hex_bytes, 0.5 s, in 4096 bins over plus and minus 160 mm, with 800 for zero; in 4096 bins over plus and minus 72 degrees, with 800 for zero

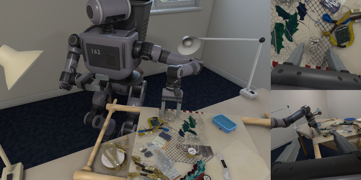R -168 450 741, 96 0 -27, -27 1 -96, 94. L 172 568 640, -5 94 -34, -98 1 18, 63. Camera 628, 0 55 83, 100 0 0

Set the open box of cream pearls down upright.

80080080080080080000084D80070780080080056B
